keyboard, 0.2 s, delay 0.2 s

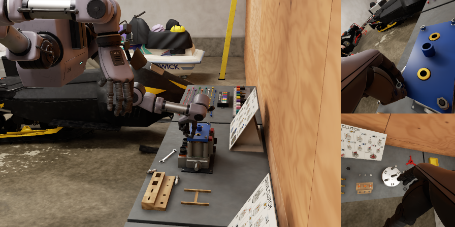R -161 301 1003, -36 89 29, 62 46 -64, 96, tips 15 -12 123, 26 105 124, 5 106 125, -16 106 122, -40 102 103. L 79 763 1823, 2 100 0, 63 -1 -78, 13, tips 16 -32 125, 22 -60 125, 5 -60 125, -11 -40 66, -27 -38 59. Base. Camera 1753, -1 33 94, 100 2 0

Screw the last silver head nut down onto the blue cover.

L> q1 x13 thumb 1 -2 -2 index 1 0 -1 middle 0 0 -1
